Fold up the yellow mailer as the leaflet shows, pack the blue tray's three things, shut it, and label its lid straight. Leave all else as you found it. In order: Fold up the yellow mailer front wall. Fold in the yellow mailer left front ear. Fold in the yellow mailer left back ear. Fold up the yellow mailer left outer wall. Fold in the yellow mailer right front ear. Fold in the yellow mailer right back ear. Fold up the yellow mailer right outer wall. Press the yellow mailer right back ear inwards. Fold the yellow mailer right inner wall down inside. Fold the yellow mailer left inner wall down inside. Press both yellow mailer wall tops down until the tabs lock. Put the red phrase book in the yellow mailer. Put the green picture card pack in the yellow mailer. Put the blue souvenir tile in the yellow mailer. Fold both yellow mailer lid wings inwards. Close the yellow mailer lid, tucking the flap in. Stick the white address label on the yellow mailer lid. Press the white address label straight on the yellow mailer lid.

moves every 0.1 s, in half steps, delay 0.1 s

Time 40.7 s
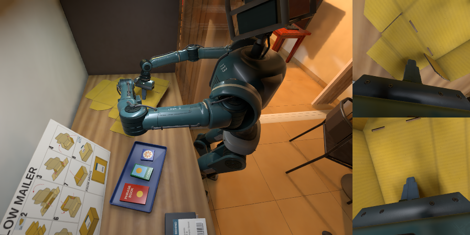C548 R457686454491597475405499530000e532622493 L448677406500600500593500538000e472602337

L454504502500464500500
L452504503500466500500
L452506503500466500500
L454506504500466500500e499500528
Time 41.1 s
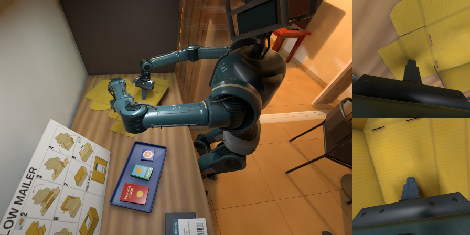C548 R457686454491596475405499530000e532622493 L438677406500600500579500561000e472603340

L454506504500466500500
L454504504500466500500
L454506502500466500500
L452506503500466500500
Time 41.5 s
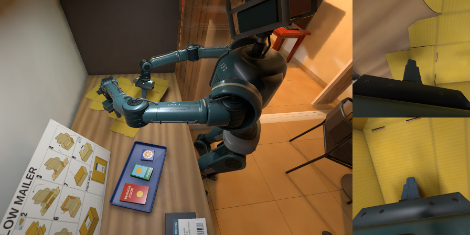C548 R457686454491597475405499530000e532622492 L428678406500600500560500580000e472604347

L454506504500466500500
L455510503500466500500
L461530501500472500500
L473548500500480500500
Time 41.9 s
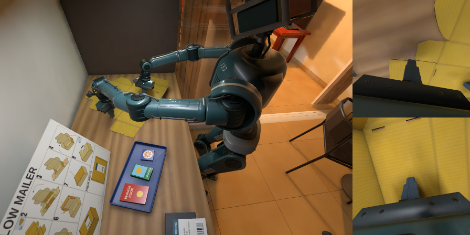C548 R457686454491597475405499530000e532622492 L419679406500600500538500592000e472607356

L486544501498488501500
L494528502
L497520502500500500500
L497518502
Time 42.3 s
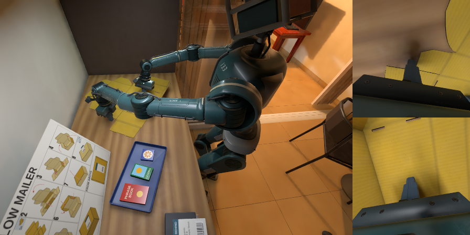C548 R457686454491597475405499530000e532622492 L417687406500600500531500595000e475612363

L497514502
hold
hold
L497508510
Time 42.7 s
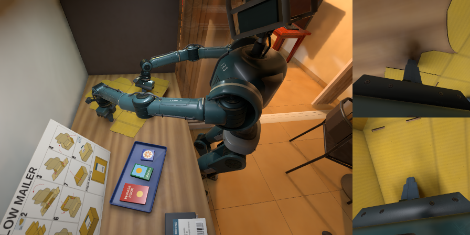C548 R457686454491596476405498530000e531622492 L417688406500600500531500595000e475613365

L499506518
L501506524
L502506523
L502506516
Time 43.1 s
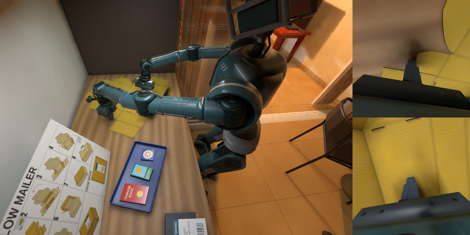C548 R457686454491597476405499530000e532622492 L417688409500600499531501595000e476613368

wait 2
L502504516
L502502516
L502496516
L502490516
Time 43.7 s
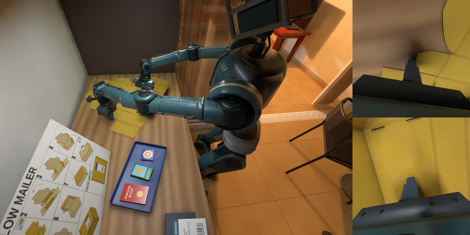C548 R457686454491597476405499530000e532622492 L417688409500600498531502595000e477613369

L503480518
L504472522504502499500
L507460530508502501500
L508454534512502503500e484466462
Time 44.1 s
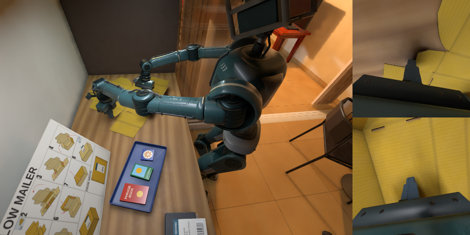C548 R457686455491597476405499530000e532622492 L417682410499600499531501595000e475611367

L502476513507502500500
L493506483499500496500
L487532470496500495500
L488544474496500498500
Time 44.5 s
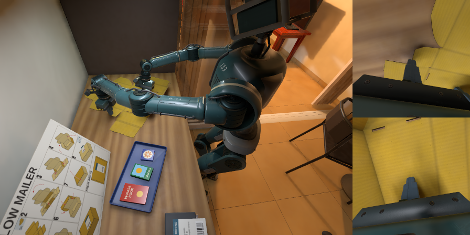C548 R457686455491596475405499530000e532622492 L417679409499600501532499595000e473607362

L493548490
L497540502
L502526513
L504510522
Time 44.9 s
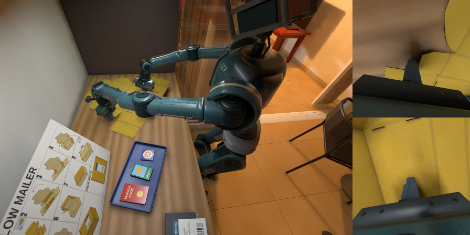C548 R457686455491597475405499530000e532622492 L417687407500600500532500595000e475612365

L504494522
L503480518
L506466525504500499500
L508456534508500501500
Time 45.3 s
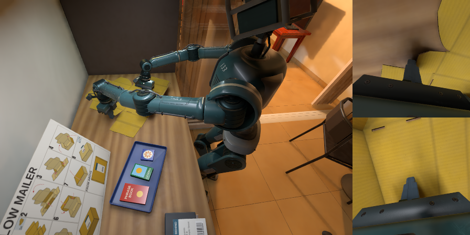C548 R457686455491597476405499530000e531622492 L417684410500600500531501595000e476611367

L511458542514500505500
L513466548518502507500e489474461
L515478554520502507500e493480468
L516486555522502506500
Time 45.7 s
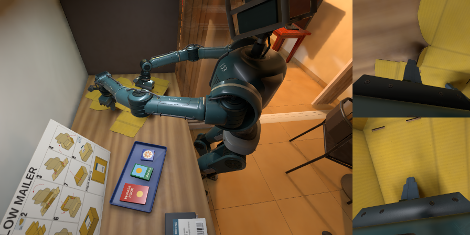C548 R457686455491597476405499530000e532622492 L420675419495599510533492594000e473606360

L516496555520502507500
L515508554520502507500
L514522552519502506500
L511534549515502507500
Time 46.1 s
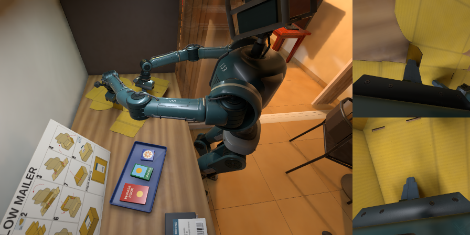C548 R457686455491597475405499530000e532622492 L424674431490596526535479591000e472606357

L510540540508502504500
L507542530
L503532518
L499518508
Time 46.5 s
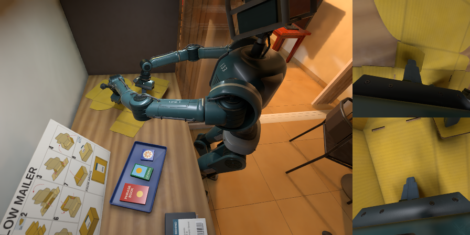C548 R457686455491597475405499530000e532622492 L427682438488594531536475590000e474611361

hold
hold
L494464495
L489426486499500498500e487452475
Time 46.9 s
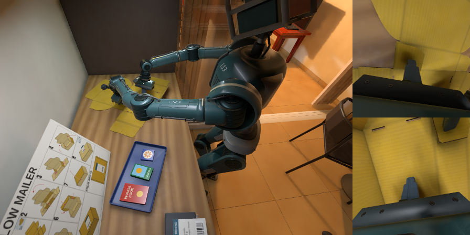C548 R457686455491597475405499530000e532622492 L427682439488594531536475590000e474612362

L483420463491498494500
L483440440481498491500
L502468419481498491500
L526492407484498492500
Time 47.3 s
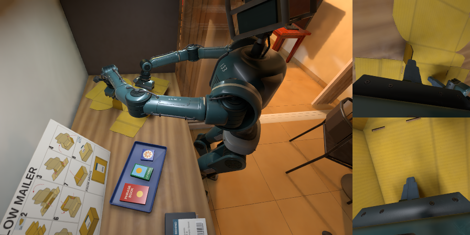C548 R457686455491596475405499530000e532622492 L424666429491597523534482592000e472602357

L532508399485498493500
L531516400485500493500e504488415
L521530400485500493500e507494428
L512542402487500492500e511504434
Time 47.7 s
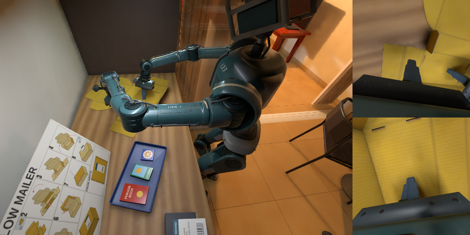C548 R457686455491597476405499530000e532622492 L431667407495599512533490594000e472599339

L506548401487500492500e513510441
L506550404485498493500e513512451
L503562420488498494500e511518464
L500572443492500496500
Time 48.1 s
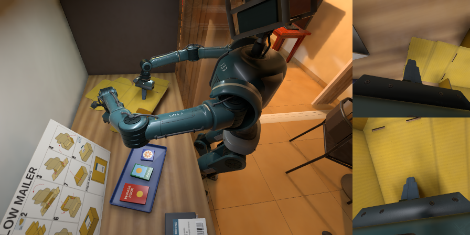C548 R457686455491597476405499530000e532622492 L434677385499600502532498595000e474601325

L499556468
L498530491
L497518502
L498518504
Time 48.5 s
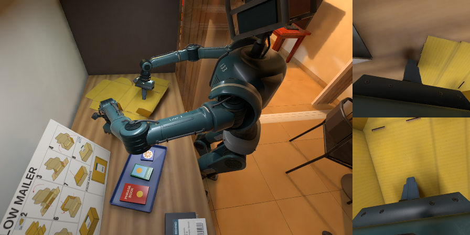C548 R457686455491597476405499530000e532622493 L434687380500600500532500595000e475605323

L497512502
hold
hold
L502508509
L506506515
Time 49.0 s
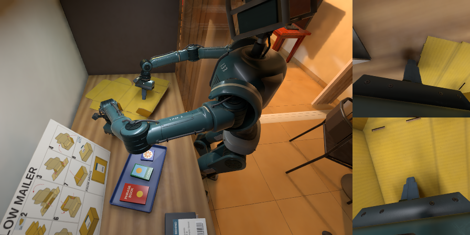C548 R457686455491597476405498530000e532622492 L434688380500600500532500595000e475606323

L508506521
L507506520
hold
hold
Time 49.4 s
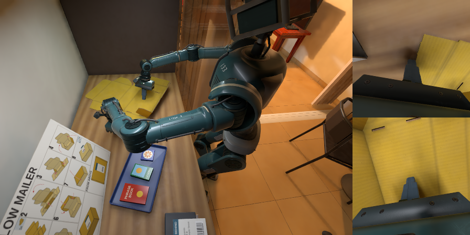C548 R457686455491597476405499530000e532622492 L435688382499600499532501595000e475606325

L503504515
L503502515
L503498515
L505492516
L505484516
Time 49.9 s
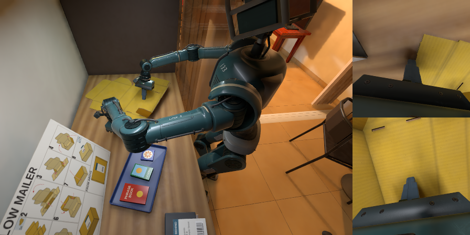C548 R457686455491597476405499530000e532622493 L435687382499600498532502595000e475606325

L504478519
L508470524
L509466528
L512466536503508498500e496478511
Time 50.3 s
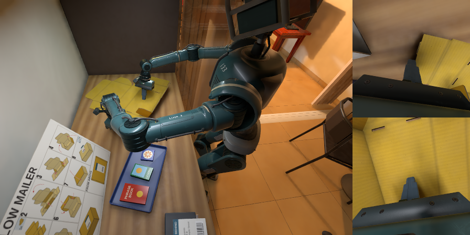C548 R457686455491597476405499530000e532622493 L435682383499600498531502595000e475604324

L514470542505518496500
L516482548505528496500
L517494550505540496500
L514506539505570496500
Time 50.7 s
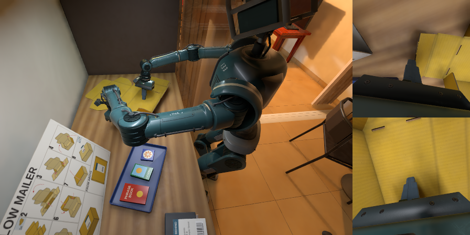C548 R457686455491597476405498530000e531621492 L437674388499600498544502590000e474599326

L509516523503598498500
L499508506502608499500e500500500
L500504503502610499500e500498500
L499502506502610499500
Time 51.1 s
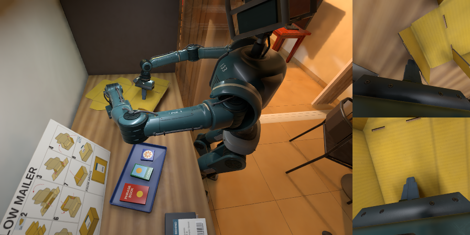C548 R457686455491597476405499530000e532622493 L438675392500600500592501539000e473600329

L499506506502604499500
L503526510500578500500e497508512
L505544521500548500500e497514520
L505552524499524498500e498522524
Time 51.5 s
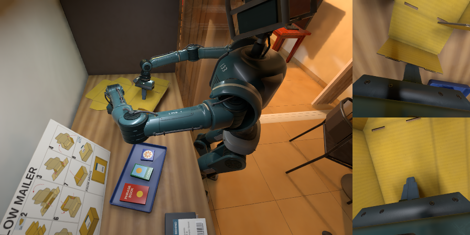C548 R457686455491597476405498530000e532622492 L439678393499600500597501475000e473601329

L505568524e498532531
L501552522e499524526
L503524520e499508518
L502508513
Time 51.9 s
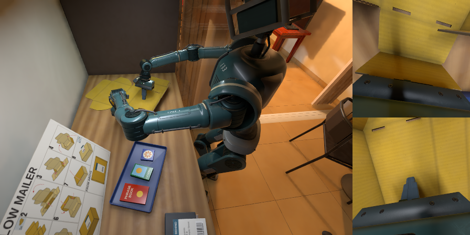C548 R457686455491597475405499530000e532622492 L441687398500600500595499468000e473606335

L501498512
L501484512
L503468515504500499500
L505454524514500495500
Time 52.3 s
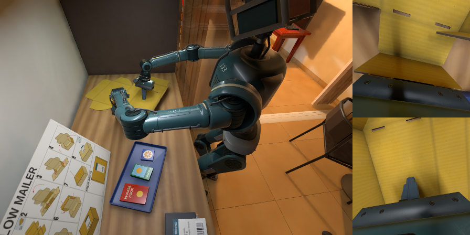C548 R457686455491597476405499530000e532622493 L441685398500600499595500468000e472605336

L508450534524500492500
L513456548530500490500
L517466557532502489500
L519480563530502490500
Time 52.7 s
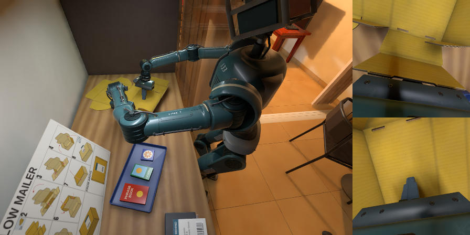C548 R457686455491597476405499530000e532622492 L443675405505599516595500468000e473603331

L517488560527500490500
L515494554521500492500e500508507
L513498548515500494500
L509498538508500497500
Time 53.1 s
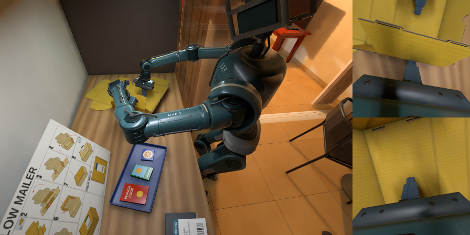C548 R457686455491597476405499530000e532622493 L447672417511594533595500468000e473606332

L505500526
L502502516
L500504510
L499504506
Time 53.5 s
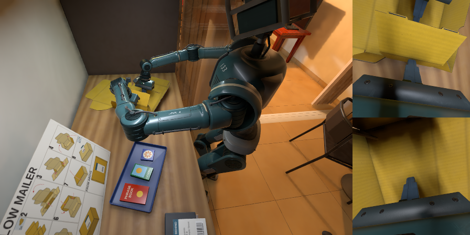C548 R457686455491597476405499530000e532622492 L448672421512593535595500468000e473606335

hold
hold
hold
L490504460500498507500
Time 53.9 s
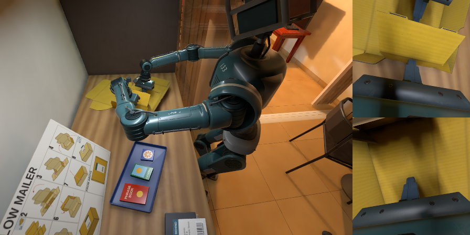C548 R457686455491597476405499530000e532622492 L449672422512593535595500468000e473606336

L484500417501498514500
L498494402501498519500
L523488413500498517500e532476402
L553482434499498518500
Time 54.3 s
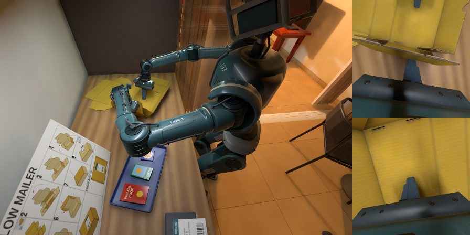C548 R457686455491597476405499530000e532622493 L449671406501593536595511469000e476605321

L573478451499500518540
L580480473499500516540
L580482498499498516540
L569490536497498517540
